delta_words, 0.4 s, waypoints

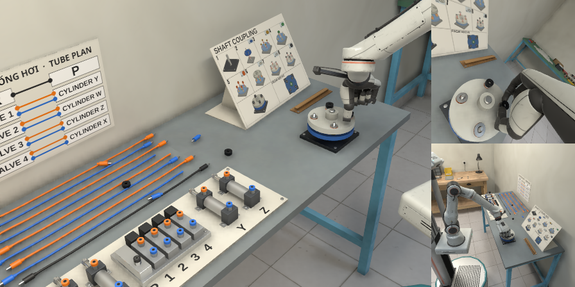R 396 802 1320, 0 100 0, 39 0 92, 7, tips 23 45 154, 26 83 156, 9 64 89, -15 61 79, -31 60 72. Base. Camera 880, -2 56 83, 100 4 0

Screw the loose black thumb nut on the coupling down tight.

R right 0 tipaway 0 close 7t504519492i503483491m500500500r501500500l501500500 B500500500
